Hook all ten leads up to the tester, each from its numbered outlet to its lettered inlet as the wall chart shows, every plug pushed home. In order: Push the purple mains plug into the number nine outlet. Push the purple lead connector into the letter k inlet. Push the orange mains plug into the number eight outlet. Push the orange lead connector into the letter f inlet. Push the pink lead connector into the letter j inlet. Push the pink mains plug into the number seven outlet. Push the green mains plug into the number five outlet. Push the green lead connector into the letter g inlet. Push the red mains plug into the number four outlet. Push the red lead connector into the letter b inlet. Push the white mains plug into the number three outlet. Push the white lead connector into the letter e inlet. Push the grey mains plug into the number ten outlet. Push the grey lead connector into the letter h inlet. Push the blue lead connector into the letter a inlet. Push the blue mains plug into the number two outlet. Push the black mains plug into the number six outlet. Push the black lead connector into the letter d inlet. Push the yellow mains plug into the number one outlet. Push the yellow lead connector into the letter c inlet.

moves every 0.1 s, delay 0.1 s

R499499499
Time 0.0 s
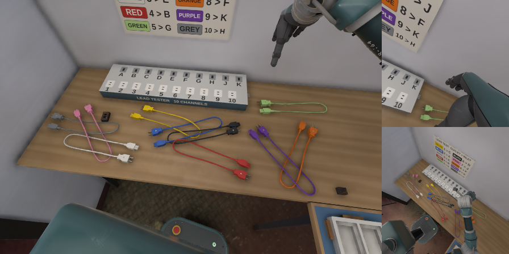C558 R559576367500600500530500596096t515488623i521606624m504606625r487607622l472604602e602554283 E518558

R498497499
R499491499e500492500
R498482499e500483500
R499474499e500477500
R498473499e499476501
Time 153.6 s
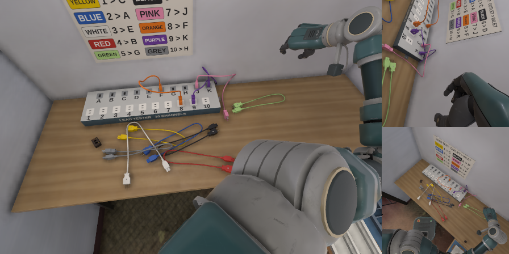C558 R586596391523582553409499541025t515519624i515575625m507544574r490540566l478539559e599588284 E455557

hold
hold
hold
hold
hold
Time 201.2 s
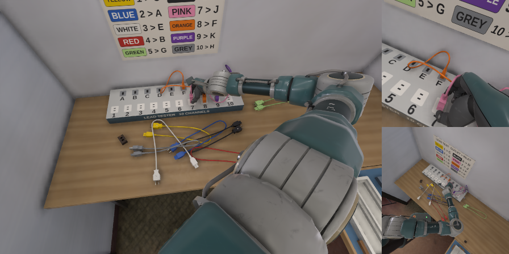C558 R500651389470595497484498599017t515525625i515570626m507543574r490540566l478539559e584575323 E455557

R497498501501502484500r499501501
R497498500501501485500
R498498500501500490500l500500499
Ri501500500
R500499499r500500499
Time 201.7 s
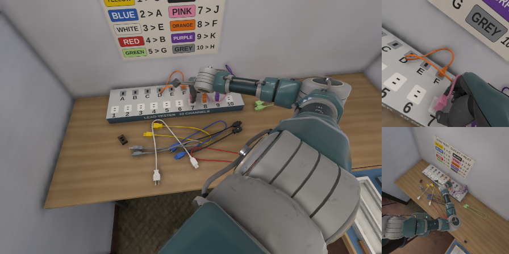C558 R500651390492600499485500599017t515524625i515569626m507543574r490541567l479539560e578581325 E455557

hold
Rt500504500i500497500
R498497499t500506500i499495500
R496496499i500495500
R497497498t500505500i500494500
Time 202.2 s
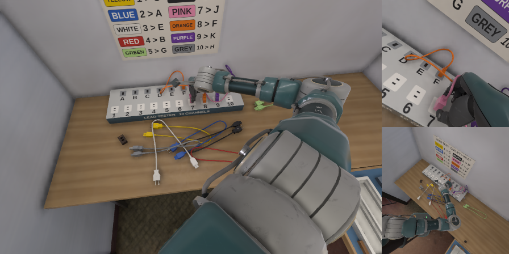C558 R500651390492600499485499599011t515528625i515566626m507543574r490540566l479539559e578582326 E455557

Rt500505500i500499500
R500502497t500505500
R500505496t500505500i500499499
R501507495t500505500
R502509495t500506498i501491498
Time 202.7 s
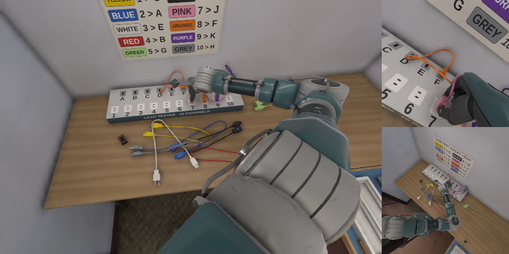C558 R499651390492600500485499599005t515535625i515566626m507543574r490540566l479539559e578582326 E455557

R502511495t501507498i502490498m500500499r500500498l500500499
R502514495m500500498
R502516494t500506498r500500498l500500498
R502518492m500500498
R502517491
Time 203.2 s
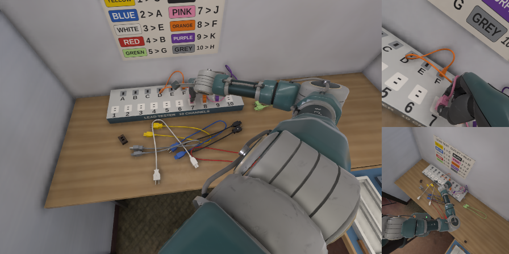C558 R499652390491600502485497599004t516536624i515566626m507544572r490540564l478539558e578583326 E455557

R502517490
R502517489
R502516488
hold
Rr500501499
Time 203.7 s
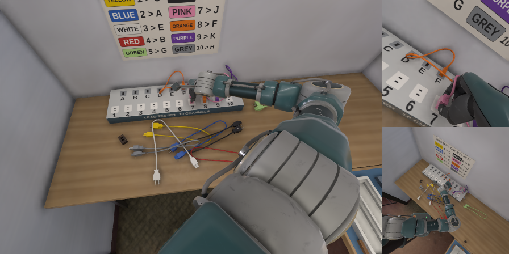C558 R500652389491600503485496599003t515538623i515569626m507544571r490540564l478539557e579583325 E455557

hold
R502516490496500498500
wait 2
R501510495
R501504499
R500498502
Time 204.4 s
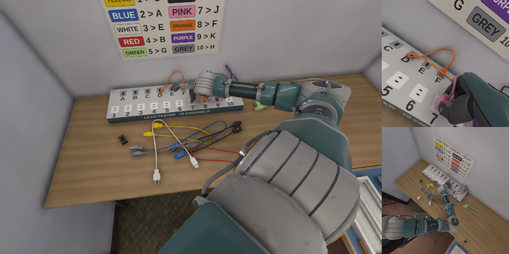C558 R500652389492600502485496599003t515539623i515569626m507544571r490541563l478539557e579583325 E455557

R500494504
R500493503
hold
Rt500508497i501490497
Rt500509497i501489497m500500499r500500499l501501499
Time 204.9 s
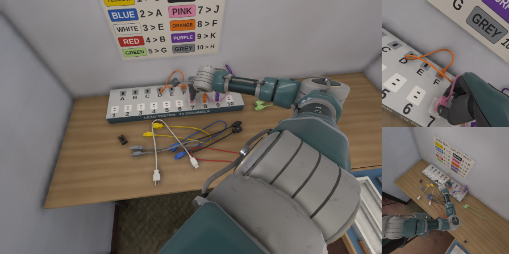C558 R500651390493600499485500599003t515535624i516564626m507543571r490541563l478539557e578582325 E455557

Rt500510497i501488497
Rt501511496i502487496
Rt501513496i502486496m499500499r500500499
Rt501514495i502484495l500500499
R500499498t501515495m500500499r500500499
Rt501516494i502483494m500500499r500500499
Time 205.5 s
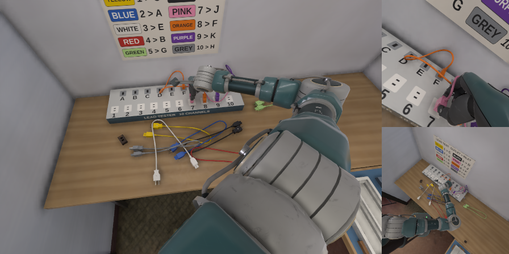C558 R500650390493600499485500599002t515536624i515563626m506543570r490541562l479540556e578582325 E455557

Rt501517494i503482494
Rt502518493i504480493m500500499r500500499
Rt502519493l500500499
Rt502520492i504478492m500500499
Rt501521492i502477491r500501499
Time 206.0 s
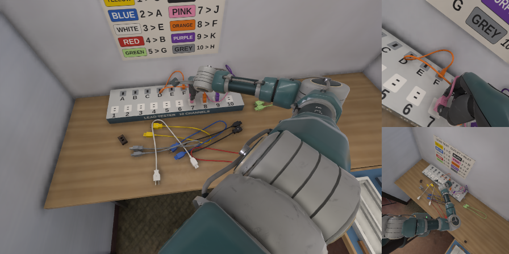C558 R500651390493600499485500599002t516536624i517563626m506544568r490541561l478540555e578582325 E455557

Rt501523491i502476490m500500499
hold
Rt502520492i504479492
Rt501508497i502489496m500500502r500500502l501500502
Rt500496500i500499499m500500505l500500502
